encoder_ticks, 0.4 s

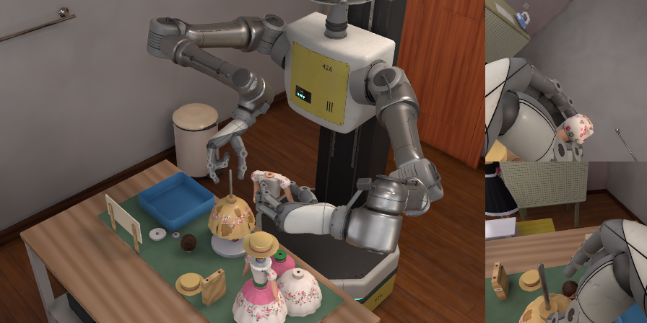R joints 101 35 -75 108 -125 87 -40, 592 91 225, 30 48 -82, 85 -52 1, 31, tips 13 18 134, 16 83 135, 7 47 80, -11 43 71. L joints 64 57 -4 55 126 -85 33, 724 363 424, -30 -95 -7, -96 30 0, 24, tips 15 -28 134, 26 -68 135, 7 -70 135, -11 -47 60. Torso joints 522. Base. Camera 1463 1016 1239, -56 -56 -61, -70 71 -1
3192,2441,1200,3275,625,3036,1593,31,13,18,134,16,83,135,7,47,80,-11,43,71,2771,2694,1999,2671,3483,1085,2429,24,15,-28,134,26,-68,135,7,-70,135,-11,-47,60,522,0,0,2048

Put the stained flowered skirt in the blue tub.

3158,2395,1166,3244,570,3019,1617,31,13,18,134,16,83,135,7,47,80,-11,43,72,2771,2695,1999,2673,3484,1086,2430,9,10,-46,130,24,-63,133,7,-58,130,-11,-46,60,522,0,0,2048
